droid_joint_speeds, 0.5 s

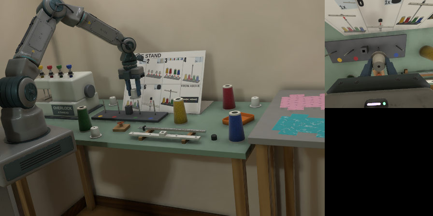R joints -23 44 -35 94 30 51 -37, 611 -14 126, 0 -1 -100, 23 -97 1, 36. Torso joints 483. Base. Camera -608 -1277 595, 71 64 -30, 63 -76 -13

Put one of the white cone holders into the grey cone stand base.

[0.03, 0.09, 0.03, -0.12, 0.02, 0.03, 0.03, 0.76, 0.000, 0.000, 0.000, 0.000]
